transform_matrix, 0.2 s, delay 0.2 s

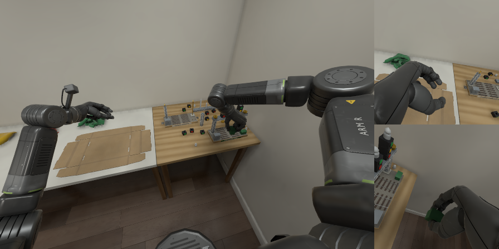R 470 -349 217, 0 0 -100, -23 -97 0, 17, tips 15 29 124, 23 61 125, 6 61 125, -10 43 56, -22 42 51. L 621 213 296, 27 -65 -71, -93 -37 0, 26, tips 15 -26 124, 24 -67 125, 6 -67 125, -10 -40 66, -21 -39 60. Base. Head -14 41. Camera 85 -21 660, 72 -18 -67, -24 -97 1
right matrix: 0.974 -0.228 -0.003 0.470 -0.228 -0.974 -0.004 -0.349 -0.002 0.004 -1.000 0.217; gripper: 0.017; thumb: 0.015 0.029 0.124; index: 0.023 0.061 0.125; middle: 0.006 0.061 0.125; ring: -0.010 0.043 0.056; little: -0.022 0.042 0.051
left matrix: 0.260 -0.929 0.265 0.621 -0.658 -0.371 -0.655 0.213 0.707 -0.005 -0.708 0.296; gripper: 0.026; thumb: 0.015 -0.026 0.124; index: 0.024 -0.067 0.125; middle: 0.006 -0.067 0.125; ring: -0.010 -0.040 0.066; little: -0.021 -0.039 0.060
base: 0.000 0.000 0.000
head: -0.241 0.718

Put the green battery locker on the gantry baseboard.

right matrix: 0.974 -0.229 0.000 0.468 -0.229 -0.974 -0.003 -0.350 0.001 0.003 -1.000 0.218; gripper: 0.002; thumb: 0.017 0.048 0.118; index: 0.022 0.051 0.121; middle: 0.006 0.053 0.122
left matrix: 0.258 -0.929 0.267 0.618 -0.658 -0.371 -0.655 0.213 0.707 -0.007 -0.707 0.298; thumb: 0.015 -0.027 0.124; index: 0.024 -0.068 0.125; middle: 0.006 -0.068 0.125; little: -0.022 -0.039 0.059
base: 0.034 0.009 -0.068
